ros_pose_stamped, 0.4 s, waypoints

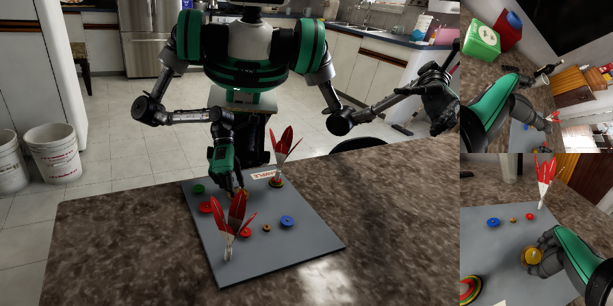R 470 -6 33, 12 42 -90, 96 -29 -1, 29, tips 15 15 125, 15 73 125, 6 45 64, -10 42 57, -21 41 52. L 480 381 332, 43 -90 -9, -87 -44 23, 96, tips 15 12 123, 21 -106 124, 4 -106 125, -13 -107 122, -28 -104 102. Camera 1073 -42 541, -84 1 -54, -4 100 7
right_pose: {position: {x: 0.4700, y: -0.0056, z: 0.0327}, orientation: {x: -0.784, y: -0.578, z: -0.178, w: 0.139}}
right_gripper: {position: 0.0287}
right_thumb: {thumb_x: 0.0149, thumb_y: 0.0152, thumb_z: 0.1245}
right_index: {index_x: 0.0154, index_y: 0.0733, index_z: 0.1251}
right_middle: {middle_x: 0.0061, middle_y: 0.0446, middle_z: 0.0639}
right_ring: {ring_x: -0.0103, ring_y: 0.0422, ring_z: 0.0574}
right_little: {little_x: -0.0215, little_y: 0.0412, little_z: 0.0523}
left_pose: {position: {x: 0.4804, y: 0.3814, z: 0.3324}, orientation: {x: 0.667, y: -0.316, z: 0.526, w: 0.423}}
left_gripper: {position: 0.0960}
left_thumb: {thumb_x: 0.0150, thumb_y: 0.0120, thumb_z: 0.1231}
left_index: {index_x: 0.0211, index_y: -0.1056, index_z: 0.1242}
left_middle: {middle_x: 0.0040, middle_y: -0.1062, middle_z: 0.1253}
left_ring: {ring_x: -0.0126, ring_y: -0.1069, ring_z: 0.1215}
left_little: {little_x: -0.0281, little_y: -0.1044, little_z: 0.1022}

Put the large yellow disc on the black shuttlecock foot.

right_pose: {position: {x: 0.4698, y: -0.0127, z: 0.0551}, orientation: {x: -0.784, y: -0.578, z: -0.178, w: 0.139}}
right_gripper: {position: 0.0398}
right_thumb: {thumb_x: 0.0149, thumb_y: 0.0089, thumb_z: 0.1245}
right_index: {index_x: 0.0153, index_y: 0.0847, index_z: 0.1253}
right_middle: {middle_x: 0.0061, middle_y: 0.0435, middle_z: 0.0735}
right_ring: {ring_x: -0.0103, ring_y: 0.0400, ring_z: 0.0638}
right_little: {little_x: -0.0208, little_y: 0.0386, little_z: 0.0570}
left_pose: {position: {x: 0.4803, y: 0.3814, z: 0.3328}, orientation: {x: 0.667, y: -0.316, z: 0.526, w: 0.423}}
